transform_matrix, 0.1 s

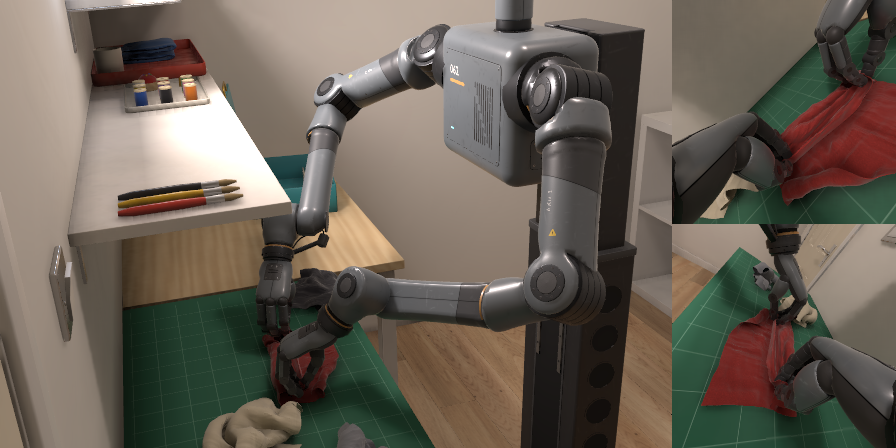R 486 -109 817, 0 3 -100, 47 88 2, 0, tips 17 43 121, 24 56 125, 6 56 123, -13 52 121. L 496 71 805, 4 -2 -100, -96 28 -5, 0, tips 17 -43 121, 24 -57 124, 6 -56 124, -13 -51 121. Base. Camera 732 1206 1581, -25 -89 -38, -95 29 -6
right matrix: -0.881 0.474 -0.002 0.486 0.474 0.880 0.027 -0.109 0.014 0.023 -1.000 0.817; gripper: 0.000; thumb: 0.017 0.043 0.121; index: 0.024 0.056 0.125; middle: 0.006 0.056 0.123; ring: -0.013 0.052 0.121
left matrix: -0.278 -0.960 0.042 0.496 -0.960 0.278 -0.023 0.071 0.010 -0.047 -0.999 0.805; gripper: 0.000; thumb: 0.017 -0.043 0.121; index: 0.024 -0.057 0.124; middle: 0.006 -0.056 0.124; ring: -0.013 -0.051 0.121
base: 0.000 0.000 0.000

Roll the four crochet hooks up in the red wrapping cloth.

right matrix: -0.881 0.474 -0.002 0.487 0.474 0.880 0.026 -0.110 0.014 0.022 -1.000 0.816; thumb: 0.018 0.049 0.120; index: 0.023 0.049 0.123; middle: 0.006 0.054 0.123
left matrix: -0.278 -0.960 0.042 0.498 -0.961 0.277 -0.022 0.072 0.009 -0.047 -0.999 0.804; thumb: 0.018 -0.049 0.119; index: 0.024 -0.050 0.122; middle: 0.006 -0.052 0.123
